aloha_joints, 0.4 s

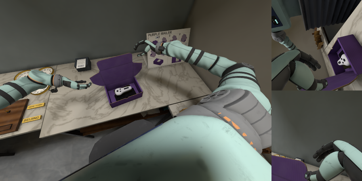R joints 19 73 -23 108 115 -19 20, 502 -259 318, 23 81 -54, 94 -5 33, 35, tips 13 15 104, 17 63 106, 4 63 105. L joints 68 51 -82 76 -40 70 -2, 489 86 215, 36 -73 -58, 85 51 -11, 31, tips 13 -20 104, 18 -60 105, 3 -66 105. Torso joints 349. Base. Head -26 57. Camera 74 -32 665, 46 -24 -86, -44 -90 2
[1.188, 0.894, -1.424, 1.327, -0.693, 1.226, -0.039, 0.38, 0.013, -0.020, 0.104, 0.018, -0.060, 0.105, 0.003, -0.066, 0.105, 0.335, 1.278, -0.403, 1.887, 2.000, -0.324, 0.341, 0.43, 0.013, 0.015, 0.104, 0.017, 0.063, 0.106, 0.004, 0.063, 0.105, 0.349, 0.000, 0.000, 0.000, -0.458, 0.995]

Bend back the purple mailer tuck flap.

[1.233, 0.838, -1.440, 1.211, -0.769, 1.319, -0.151, 0.44, 0.013, -0.016, 0.105, 0.018, -0.063, 0.105, 0.003, -0.064, 0.105, 0.333, 1.278, -0.402, 1.889, 2.001, -0.323, 0.341, 0.43, 0.013, 0.016, 0.105, 0.017, 0.063, 0.106, 0.004, 0.063, 0.105, 0.349, 0.000, 0.000, 0.000, -0.457, 0.994]
